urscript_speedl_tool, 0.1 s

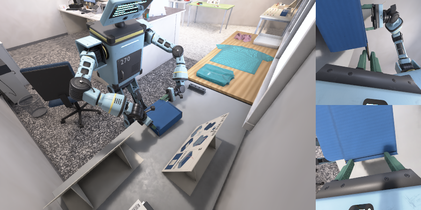R -59 778 614, 32 90 28, 66 0 -75, 89. L 29 759 832, -75 0 -67, -24 -93 27, 12. Base. Camera 860, 0 70 72, 100 1 0

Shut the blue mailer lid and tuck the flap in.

speedl(in_tool([0.000, 0.000, 0.000, 0.00, 0.00, 0.00]), a=5) # right
rq_move(47) # right
speedl(in_tool([0.012, -0.002, -0.002, 0.00, -0.02, -0.03]), a=5) # left
rq_move(228) # left
set_base([0.000, 0.000, 0.00])
